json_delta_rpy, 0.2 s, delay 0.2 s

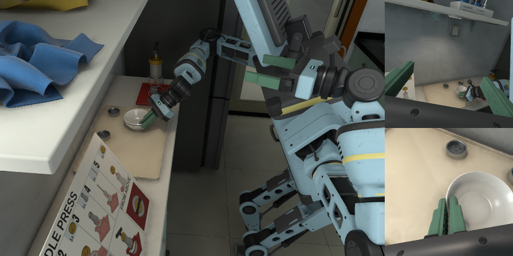R 597 -85 45, 67 30 -68, 58 -79 22, 5. L 274 264 490, 89 -45 -7, -46 -89 -5, 110. Base. Camera 425 894 789, -2 -79 -61, -100 -3 7

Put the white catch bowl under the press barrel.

{"right": {"position": {"x": -27.8, "y": -18.2, "z": 13.1}, "rotation": {"roll": 0.1, "pitch": 0.1, "yaw": 3.3}, "grip": 0.00}}
